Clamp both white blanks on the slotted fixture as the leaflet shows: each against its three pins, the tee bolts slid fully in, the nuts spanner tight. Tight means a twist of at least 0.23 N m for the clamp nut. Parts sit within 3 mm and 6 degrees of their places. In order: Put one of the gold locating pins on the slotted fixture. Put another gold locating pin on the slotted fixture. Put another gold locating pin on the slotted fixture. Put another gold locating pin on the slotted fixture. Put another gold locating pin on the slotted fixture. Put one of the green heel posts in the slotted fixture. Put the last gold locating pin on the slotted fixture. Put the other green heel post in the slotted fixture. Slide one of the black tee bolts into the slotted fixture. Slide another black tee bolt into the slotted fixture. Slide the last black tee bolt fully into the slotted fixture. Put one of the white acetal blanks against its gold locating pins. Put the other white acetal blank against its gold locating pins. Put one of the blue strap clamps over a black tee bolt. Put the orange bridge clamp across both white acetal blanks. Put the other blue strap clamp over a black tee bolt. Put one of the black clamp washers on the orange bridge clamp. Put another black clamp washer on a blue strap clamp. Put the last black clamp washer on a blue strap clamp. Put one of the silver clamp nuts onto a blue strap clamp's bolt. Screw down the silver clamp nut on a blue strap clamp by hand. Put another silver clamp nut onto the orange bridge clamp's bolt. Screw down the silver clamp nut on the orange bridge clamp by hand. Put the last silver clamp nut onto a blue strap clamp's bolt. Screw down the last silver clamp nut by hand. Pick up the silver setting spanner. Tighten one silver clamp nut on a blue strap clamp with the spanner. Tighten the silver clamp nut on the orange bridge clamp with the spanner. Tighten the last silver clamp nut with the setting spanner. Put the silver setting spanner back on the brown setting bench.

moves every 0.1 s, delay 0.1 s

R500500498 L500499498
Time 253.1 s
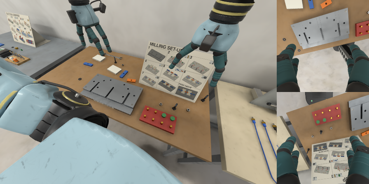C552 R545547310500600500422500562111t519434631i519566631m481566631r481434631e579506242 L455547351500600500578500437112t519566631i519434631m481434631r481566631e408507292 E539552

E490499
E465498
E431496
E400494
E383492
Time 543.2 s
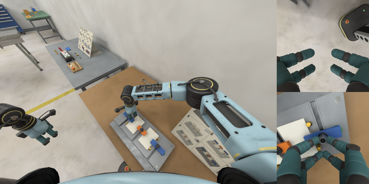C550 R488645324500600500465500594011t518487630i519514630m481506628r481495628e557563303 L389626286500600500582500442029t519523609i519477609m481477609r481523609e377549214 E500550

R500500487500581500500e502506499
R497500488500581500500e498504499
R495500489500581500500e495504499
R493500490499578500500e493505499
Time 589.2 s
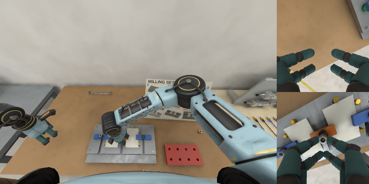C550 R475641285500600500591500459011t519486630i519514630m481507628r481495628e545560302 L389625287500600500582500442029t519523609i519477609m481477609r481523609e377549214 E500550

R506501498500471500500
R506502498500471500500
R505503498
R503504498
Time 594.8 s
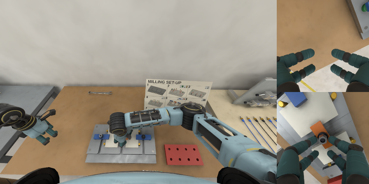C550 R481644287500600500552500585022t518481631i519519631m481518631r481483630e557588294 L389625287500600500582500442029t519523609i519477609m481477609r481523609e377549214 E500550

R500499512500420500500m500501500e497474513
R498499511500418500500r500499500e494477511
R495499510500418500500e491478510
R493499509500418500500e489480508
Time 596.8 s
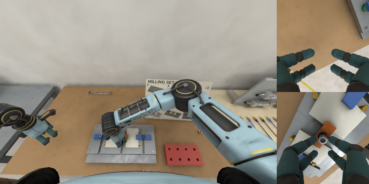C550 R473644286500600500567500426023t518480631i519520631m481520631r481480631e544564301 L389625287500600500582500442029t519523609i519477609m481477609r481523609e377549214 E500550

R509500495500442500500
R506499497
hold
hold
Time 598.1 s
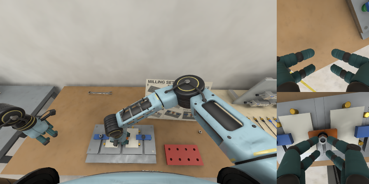C550 R476644284500600500599500489014t518485631i519516631m481514631r481486631e545560302 L389626287500600500582500442029t519523609i519477609m481477609r481523609e377549214 E500550

Rt500516494i500476489m500479489r500522489
R500499499500503500500t500515494r500516492
R497500500500522500500t500516493i500476488m500484491r500516491
R494500502500544500500m500484492r500515492
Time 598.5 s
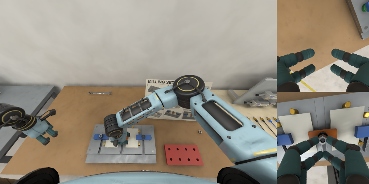C550 R476645284500600500599500489011t518486630i519514630m481505627r481495627e545560302 L389626287500600500582500442029t519523609i519477609m481477609r481523609e377549214 E500550

R492500504500563500500t501515494i500477489m500485492
R492499506500572500500
R493499507500575500500e498508498
R494500509501576500500t500514494i500478490m500486493r500514493
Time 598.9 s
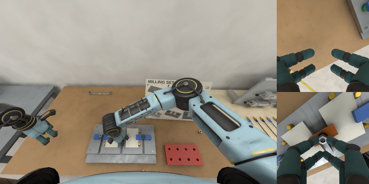C550 R474645286500600499579499439011t519486630i519514630m481505628r481495628e544563302 L389626287500600500582500442029t519523609i519477609m481477609r481523609e377549214 E500550

R497500510501576500500t500513494i500479490m500487493r500513493
R499500511501576500500t500513495
R502499511500576500500t500512495i500480491m500488494r500512494
R504499511500576500500
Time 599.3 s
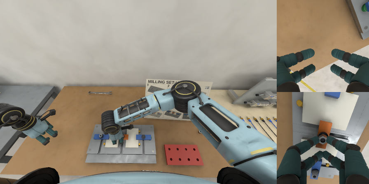C550 R472645289500600500510500400011t519486630i519514630m481505628r481494628e544566301 L389625287500600500582500442029t519523609i519477609m481477609r481523609e377549214 E500550

R506500510500576500500e509507500
R508500509500576500500i500481491m500489494r500511494
R510500507500577500500
R511500505500577500500
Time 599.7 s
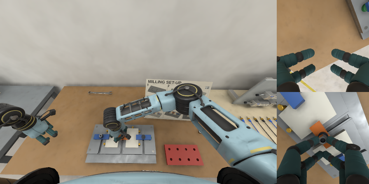C550 R473645292500600500434500425011t519486630i519514630m481505628r481494628e547569301 L389625287500600500582500442029t519523609i519477609m481477609r481523609e377549214 E500550

R512500502501576500500
R513499500500576500500
R513499498500576500500e513513497
R513499496500576500500e513512497
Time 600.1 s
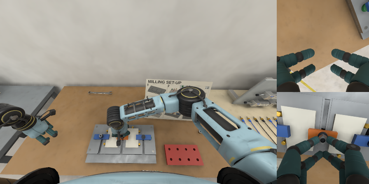C550 R476645294500600500401500487011t519486630i519514630m481505628r481494628e551573300 L389625287500600500582500442029t519523609i519477609m481477609r481523609e377549214 E500550

R512500493500576500500e511513496
R510500491500576500500
R508500489500576500500
R506500488500577500500
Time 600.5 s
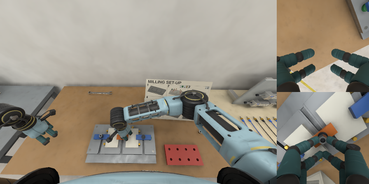C550 R480645292500600500429500571011t519486630i519514630m481505628r481494628e556577299 L389626287500600500582500442029t519523609i519477609m481477609r481523609e377549214 E500550

R504500488500577500500e504521490
R502500488500577500500e501521489
R499500487500576500500e498521488
R497499488500572500500e496521487
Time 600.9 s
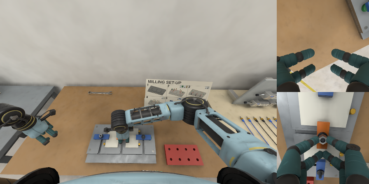C550 R481645289500600500504500600011t519486630i519514630m481505628r481494628e557583296 L389625287500600500582500442029t519523609i519477609m481477609r481523609e377549214 E500550

R498499491500553500500
R499499495500531500500
hold
hold
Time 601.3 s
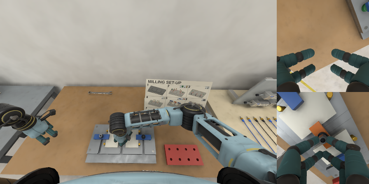C550 R480645286500600500563500578011t519486630i519514630m481505628r481494628e557589293 L389626287500600500582500442029t519523609i519477609m481477609r481523609e377549214 E500550

Rt500511495i501481491
Ri501481491
Rt500509497i501485494m500492496r500508496
Rt500503499i500495498m500497499r500503499
Rt500499500i500501500m500501500r500499500
Rt500497500i500503500m500503500r500497500
R501500499t500496500i500504500m500504500r500496500
hold
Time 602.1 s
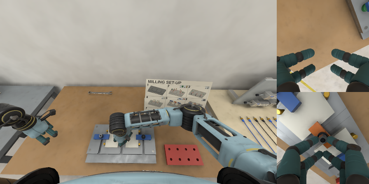C550 R480645286500600500565500576014t519485631i519515631m481507628r481493628e557589293 L389626287500600500582500442029t519523609i519477609m481477609r481523609e377549214 E500550

Ri500501500
Ri500501500m500506501r500494501
R501499499500496500500t500499500i500501500m500508502r500492502
R503499502500476500500m500508502
